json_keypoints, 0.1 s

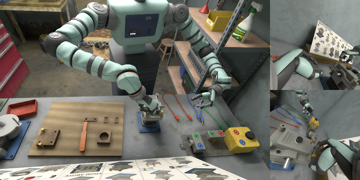R 549 -104 160, -1 -1 -100, 63 78 -1, 2, tips 14 28 90, 20 47 92, 6 37 53. L 542 136 156, -20 -95 -26, -98 21 0, 12, tips 13 -22 104, 13 -56 105, 5 -37 62. Base. Camera 871 -292 678, -65 24 -72, 29 96 6
{"right": {"points": [549.9, -103.5, 280.0, 542.1, -112.9, 160.1, 555.9, -95.9, 159.9], "thumb": [14.2, 27.8, 90.2], "index": [19.6, 47.2, 92.4], "middle": [5.5, 37.3, 53.3]}, "left": {"points": [566.5, 249.2, 186.8, 527.0, 139.0, 156.0, 557.9, 132.4, 156.0], "thumb": [12.7, -22.3, 104.2], "index": [12.9, -56.4, 105.3], "middle": [5.5, -36.6, 62.4]}, "base": [0.0, 0.0, 0.000]}

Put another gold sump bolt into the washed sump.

{"right": {"points": [547.8, -104.3, 281.5, 538.0, -108.9, 161.5, 556.2, -100.5, 161.4], "thumb": [15.9, 36.5, 86.1], "index": [18.1, 35.8, 85.8], "middle": [5.5, 37.8, 52.8]}, "left": {"points": [565.6, 248.7, 187.4, 526.0, 138.6, 156.5, 557.2, 132.0, 156.5], "thumb": [12.9, -22.4, 104.4], "index": [12.5, -56.0, 105.1], "middle": [5.4, -36.6, 62.6]}}
